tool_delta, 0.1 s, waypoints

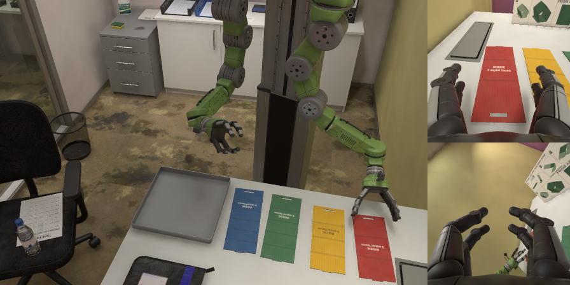R 48 886 1053, 54 -20 -82, -21 91 -36, 35, tips 18 -26 147, 18 26 146, -18 26 147, -18 -26 146. L 566 1169 958, -15 45 -88, -99 0 17, 126, tips 18 74 147, 18 -74 147, -18 -74 147, -18 74 147. Base. Camera 1250, -2 64 76, 100 2 0

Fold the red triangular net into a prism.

R500500500499501500501t500500500i500501501m500500500r500500500 L493499509501500500500t500495502i500507503m500507503r500493503 B501500500
